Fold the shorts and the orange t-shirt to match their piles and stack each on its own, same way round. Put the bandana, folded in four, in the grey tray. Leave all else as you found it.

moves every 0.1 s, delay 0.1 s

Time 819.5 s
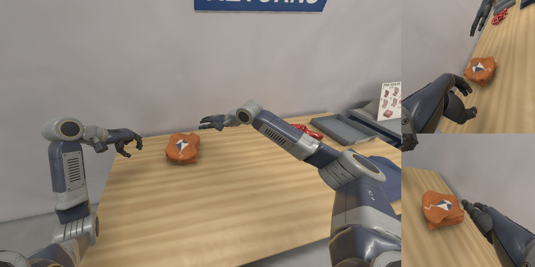C540 R520606375492599512439486578040t574585586i526634607m505644610r483629611l461616591e600576302 L433605348505600508444510417033t515478624i524429626m506429625r490460566l478461560e415618278 E500540

Rt441416529i499481511m501467511r506428453l516432470
Rt447447511i499489505r503473455l504462458
Rt469473498r501496479l506491476
Rt489490497i500498501r500500493l504500494
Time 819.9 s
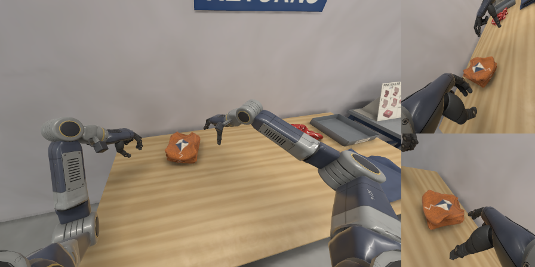C540 R520606375492599511439486578096t522494625i524607624m506607625r490540571l476538565e600576302 L433605348505600508444510417033t515478624i524429626m506429625r490460566l478461560e415618278 E500540

Rr500500497l502501496
B500497500
Rl501500498 B500492501
Rl501500499 B501487501
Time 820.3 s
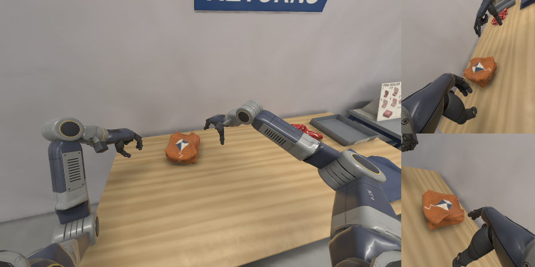C540 R520606375492599511439486578096t516488623i524606624m506606625r490540566l478539560e601576302 L433605348506600508444510417033t515478624i524429626m506429625r490460566l478461560e415618278 E500540

B501481502
B502476502
B502471503
B502466503
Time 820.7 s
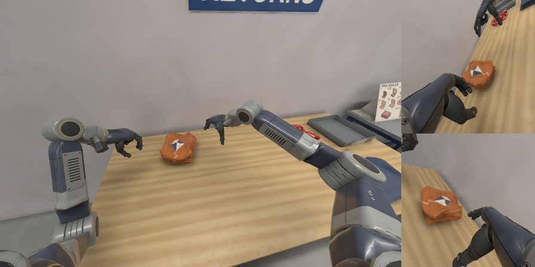C540 R520606375492599512439486578096t516488623i524606624m506606625r490540566l479539559e599577302 L433605348506600508444510417033t515478624i524429626m506429625r490460566l478461560e414618279 E500540

B502460503
B502456503
B503452504
B503448505
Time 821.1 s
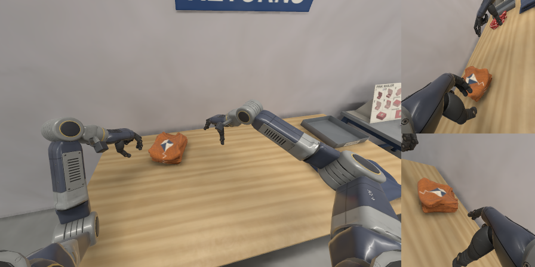C540 R520606375492599511439486578096t516488623i524606624m506606625r490540566l479539559e598577302 L433605348506600508444510417033t515478624i524429626m506429625r490460566l478461560e413618279 E500540

B504444505
B504441505
B504437506
B504434506
